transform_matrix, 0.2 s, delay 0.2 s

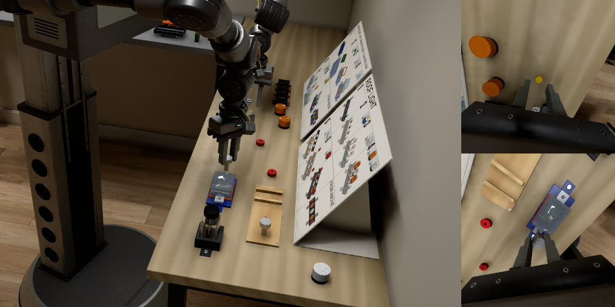R 464 -31 74, 0 0 -100, -41 -91 0, 24. L 364 343 47, 1 0 -100, -95 -31 -1, 32. Base. Camera 886 -1008 773, -33 77 -54, 89 44 9
right matrix: 0.910 -0.415 0.001 0.464 -0.415 -0.910 -0.005 -0.031 0.003 0.004 -1.000 0.074; gripper: 0.024
left matrix: 0.312 -0.950 0.007 0.364 -0.950 -0.312 0.004 0.343 -0.001 -0.008 -1.000 0.047; gripper: 0.032
base: 0.000 0.000 0.000

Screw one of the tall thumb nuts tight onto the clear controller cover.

right matrix: 0.910 -0.415 0.002 0.464 -0.415 -0.910 -0.004 -0.030 0.003 0.003 -1.000 0.069; gripper: 0.021
left matrix: 0.312 -0.950 0.007 0.364 -0.950 -0.312 0.005 0.343 -0.003 -0.009 -1.000 0.047
